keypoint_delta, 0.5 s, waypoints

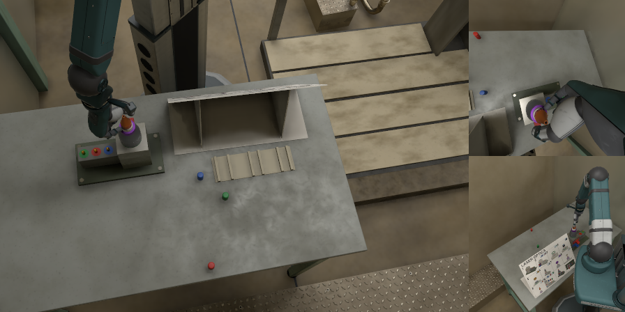R -198 1050 490, 43 80 42, -57 60 -56, 25, tips 15 19 124, 15 74 125, 6 44 74. Base. Camera 1296, 7 93 36, 100 -8 0

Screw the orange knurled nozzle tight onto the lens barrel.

R580500481316504542388499530t500500500i500500500m499500500 B500500500
